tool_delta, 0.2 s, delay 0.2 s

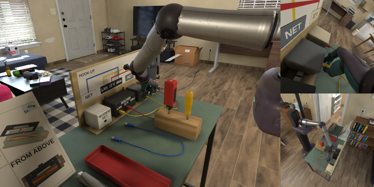R 28 458 941, -9 99 9, 66 0 75, 8, tips 13 34 125, 25 56 126, 5 58 125, -10 43 56, -22 42 51. Base. Camera 1261, -1 43 90, 100 2 0

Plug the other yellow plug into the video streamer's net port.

R514493502500501500492t507533485i495482492m500486493r500500500l500500500 B500500500
